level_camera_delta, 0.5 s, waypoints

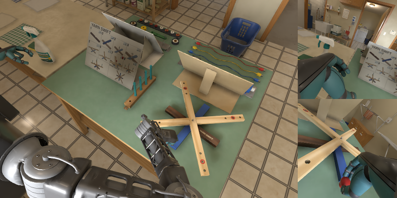R 88 881 357, -1 100 -1, 99 1 16, 21, tips 15 28 124, 24 63 126, 6 64 125, -10 40 58. L -678 719 783, 77 64 1, 1 0 -100, 50, tips 15 -14 124, 24 -80 126, 7 -80 125, -10 -40 66. Base. Camera 1751, 0 82 57, 100 0 0

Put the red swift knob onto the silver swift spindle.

R558477545501437500485t503521493i498488496m500491496r500503498 Lt500500500i500500500m500500500r500500500 B500500500
